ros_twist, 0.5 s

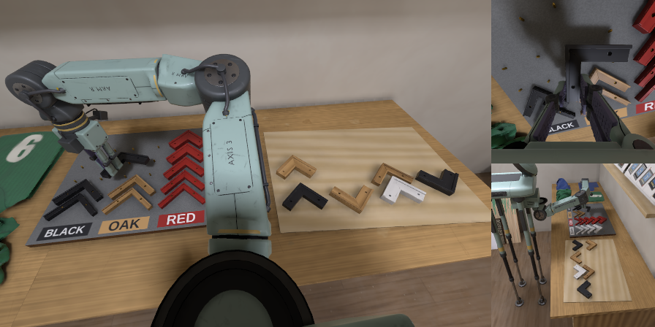R 642 332 90, -2 0 -100, -33 -94 1, 23. Base. Head -8 50. Camera 232 -11 526, 64 -9 -77, -14 -99 0

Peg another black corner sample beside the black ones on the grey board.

twist: {linear: {x: 0.015, y: 0.221, z: -0.024}, angular: {x: 0.00, y: 0.00, z: -0.76}}
gripper: {position: 0.015}
cmd_vel: {linear: {x: 0.000, y: 0.000}, angular: {z: 0.000}}
head: {pan: 0.00, tilt: 0.00}
